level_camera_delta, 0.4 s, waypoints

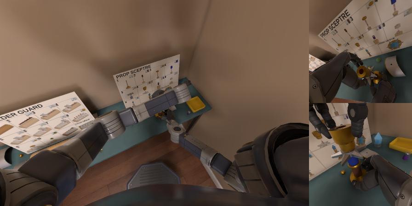R 43 758 385, -61 69 39, 53 -1 85, 29, tips 22 17 125, 18 77 125, 7 45 63, -10 42 56, -22 42 51. L 38 607 386, 1 100 -1, 72 -1 -69, 46, tips 15 -16 125, 24 -77 125, 6 -77 126, -10 -41 66, -22 -39 59. Base. Camera 1572, 0 84 54, 100 0 0

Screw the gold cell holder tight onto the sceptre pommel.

R502512499498500499485t494513498i499487498m500500500r500500500l501499501 L500502502500502500485t500494500i500508500m500510500r500500500l500500499 B500500500
